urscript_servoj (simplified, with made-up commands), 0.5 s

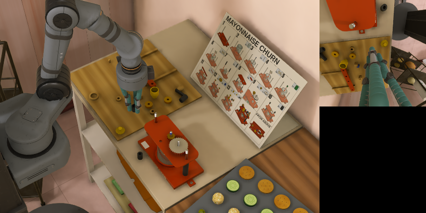R joints -32 57 7 132 -12 47 15, 421 -24 945, 1 0 -100, -79 -61 -1, 17. Torso joints 734. Base. Camera -110 -977 2265, 35 53 -77, 83 -55 0
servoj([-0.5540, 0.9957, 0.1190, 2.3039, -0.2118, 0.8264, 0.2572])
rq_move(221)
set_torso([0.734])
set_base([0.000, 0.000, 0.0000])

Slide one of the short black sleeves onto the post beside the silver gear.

servoj([-0.3656, 1.0082, 0.0956, 1.9842, -0.3490, 1.2496, -0.0308])
rq_move(230)
